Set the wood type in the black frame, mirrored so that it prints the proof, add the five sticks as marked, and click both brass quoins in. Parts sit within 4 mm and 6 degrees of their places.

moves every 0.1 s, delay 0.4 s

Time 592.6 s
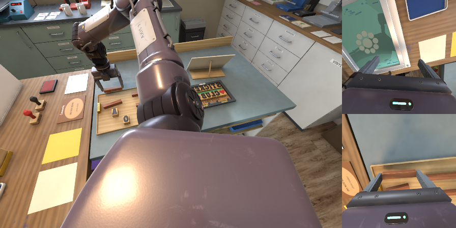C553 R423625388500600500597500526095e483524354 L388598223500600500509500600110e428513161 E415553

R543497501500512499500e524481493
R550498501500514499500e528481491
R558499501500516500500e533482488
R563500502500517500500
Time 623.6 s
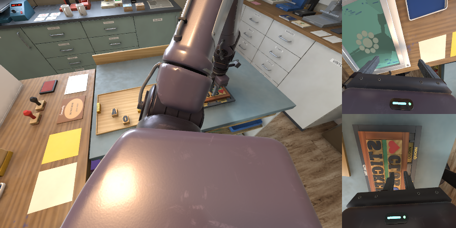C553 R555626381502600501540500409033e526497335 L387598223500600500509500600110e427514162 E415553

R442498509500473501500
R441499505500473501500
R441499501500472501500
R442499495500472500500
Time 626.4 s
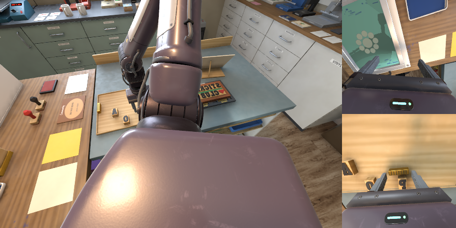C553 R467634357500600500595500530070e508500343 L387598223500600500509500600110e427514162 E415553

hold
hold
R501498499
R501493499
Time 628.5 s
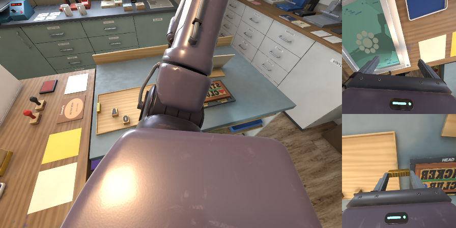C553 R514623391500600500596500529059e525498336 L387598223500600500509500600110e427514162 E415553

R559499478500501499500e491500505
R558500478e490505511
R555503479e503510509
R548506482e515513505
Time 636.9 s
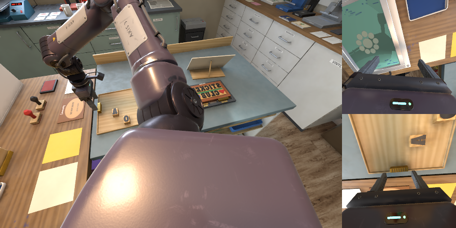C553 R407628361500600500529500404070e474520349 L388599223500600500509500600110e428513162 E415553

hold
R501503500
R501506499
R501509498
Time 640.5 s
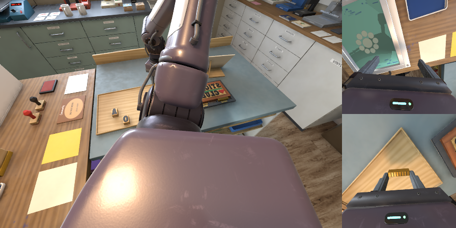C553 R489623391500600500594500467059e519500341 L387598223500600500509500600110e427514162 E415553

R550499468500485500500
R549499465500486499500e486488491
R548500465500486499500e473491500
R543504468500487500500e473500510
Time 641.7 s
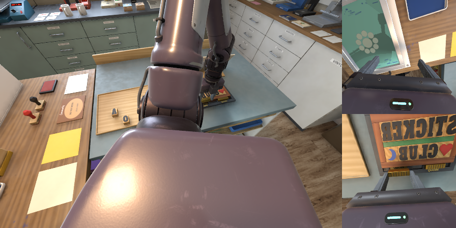C553 R546627366500600500596500527059e513494336 L387598223500600500509500600110e427514162 E415553

R500503499
R500506498500499500500e495507507
R501508498e493510511
R501508500e496510510
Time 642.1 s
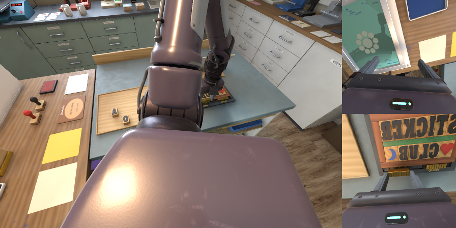C553 R546628366500600500596500527059e513495337 L387599223500600500509500600110e427514162 E415553

R500506501e499507507
R500503501e500504503
R501502500
R501504499
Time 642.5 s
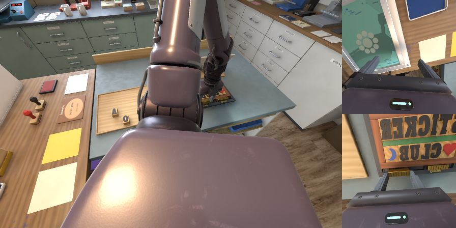C553 R546630366500600500596500528059e511497340 L387598223500600500509500600110e427514162 E415553

R501504499
R500504499
hold
R501502499
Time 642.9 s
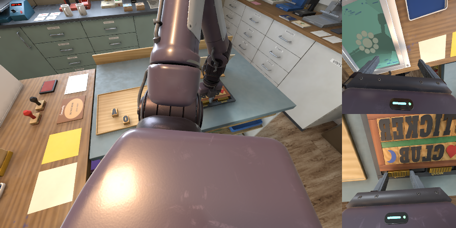C553 R546633366500600500596500528059e511499342 L387599223500600500509500600110e427514162 E415553

hold
hold
R500505499
R500509499
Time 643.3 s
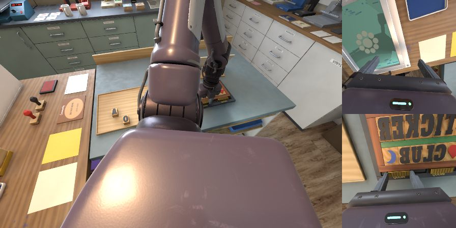C553 R546634366500600500596500528059e512500343 L387598223500600500509500600110e427514162 E415553

R500511499
R500513499499500501500
R500513499
hold
hold
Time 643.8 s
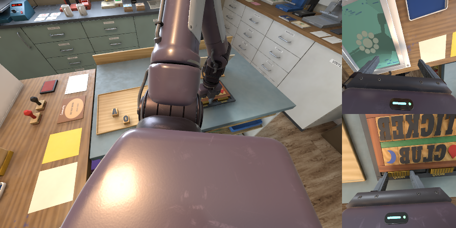C553 R546634367500600501596499528059e512501344 L387599223500600500509500600110e427514163 E415553

hold
R500507499
R500502499
R500498498
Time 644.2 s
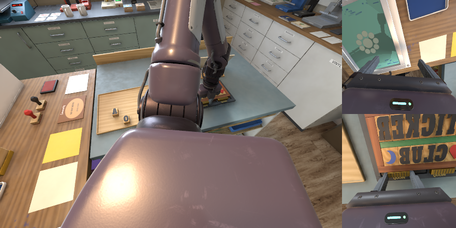C553 R546635367500600500596500528059e513501345 L387599224500600500509500600110e427514163 E415553

R500495498
hold
hold
hold
hold
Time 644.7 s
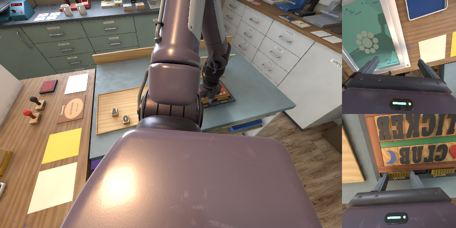C553 R546635366500600500596500528059e512501343 L387598223500600500509500600110e427514162 E415553

hold
R501496499
R501498499500500501510
R501499499500500501506
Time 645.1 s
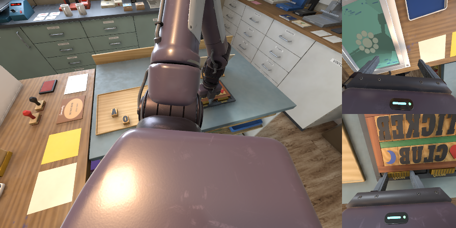C553 R546635366500600500596500528059e512500342 L387598223500600500509500600110e427514161 E415553

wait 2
R501499499
R501495499500500500500
R500488499
R501479499e490489491
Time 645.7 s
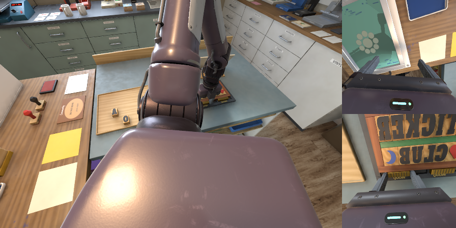C553 R546635366500600500596500528068e512501343 L387599223500600500509500600110e427514162 E415553

R502472501500500500511e480489492
R505468508e476494496
R509468515500500500525e477500500
R513470521e483505505
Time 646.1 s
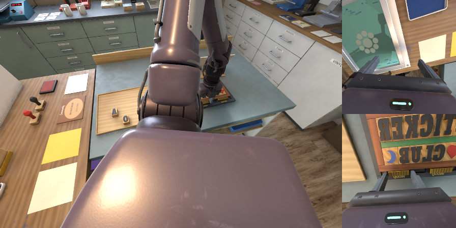C553 R546632366500600500596500528065e511499341 L387598223500600500509500600110e427514162 E415553

R515471525500500501523e494504504
R515471526e505499499
R515472524500500500506
R512478519
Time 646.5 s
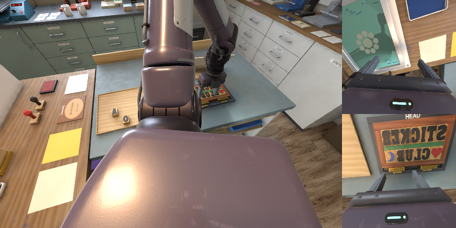C553 R548619370500600500596500528081e502496340 L387599223500600500509500600110e427514162 E415553

R507486512
R503493505
hold
R501499499
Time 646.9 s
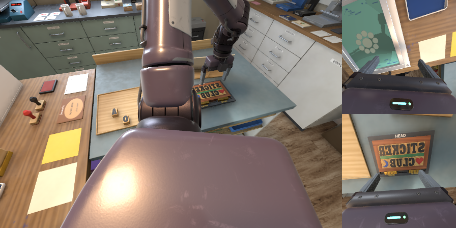C553 R554607381500600500596500528110e502496339 L387598223500600500509500600110e427514162 E415553

hold
hold
R501500499
hold
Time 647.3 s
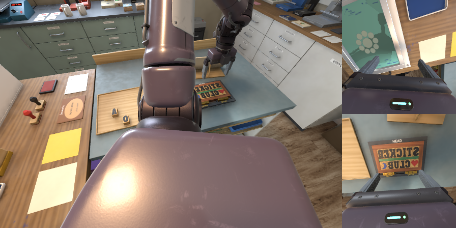C553 R556603385500600500596500528110e504496339 L387598223500600500509500600110e427514162 E415553

R501501499
hold
hold
hold
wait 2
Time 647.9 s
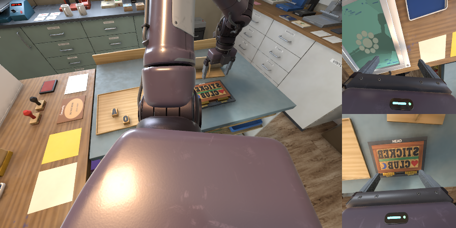C553 R556603385500600500596500528110e504496339 L387598223500600500509500600110e427514162 E415553

hold
hold
hold
hold
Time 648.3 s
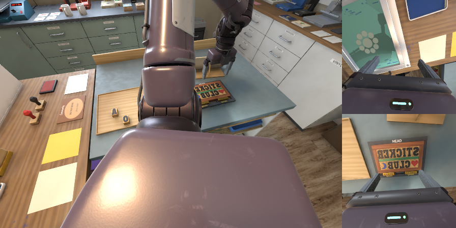C553 R556603385500600500596500528110e504496339 L387598223500600500509500600110e427514162 E415553

hold
hold
hold
hold
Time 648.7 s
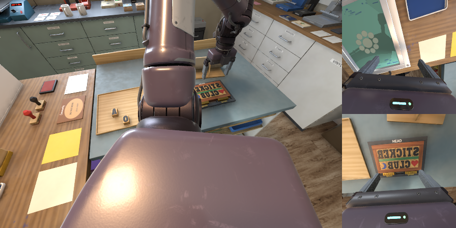C553 R556603385500600500596500528110e504496339 L387598223500600500509500600110e427514162 E415553

done
